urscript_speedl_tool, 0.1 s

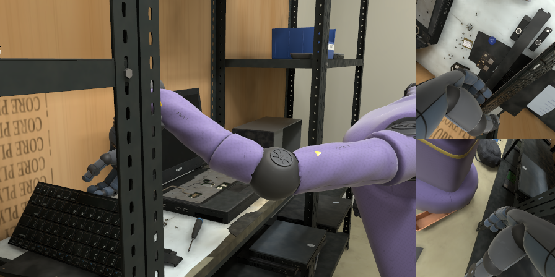R 603 551 1419, 27 93 26, -68 38 -63, 83, tips 17 -11 104, 26 92 107, 7 92 107. L -216 232 710, -66 46 -59, -6 -82 -57, 31, tips 17 -17 105, 26 -64 107, 7 -64 107. Camera 1100, 0 20 98, 100 0 0

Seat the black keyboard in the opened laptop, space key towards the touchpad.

speedl(in_tool([0.000, 0.000, 0.000, 0.00, 0.00, 0.00]), a=5) # right
rq_move(0) # right
set_thumb([0.000, 0.000, 0.000]) # right
set_index([0.000, 0.000, 0.000]) # right
set_middle([0.000, 0.000, 0.000]) # right
speedl(in_tool([-0.002, 0.083, 0.049, -0.03, 0.15, -0.19]), a=5) # left
rq_move(159) # left
set_thumb([0.000, 0.000, 0.000]) # left
set_index([0.000, 0.000, 0.000]) # left
set_middle([0.000, 0.000, 0.000]) # left
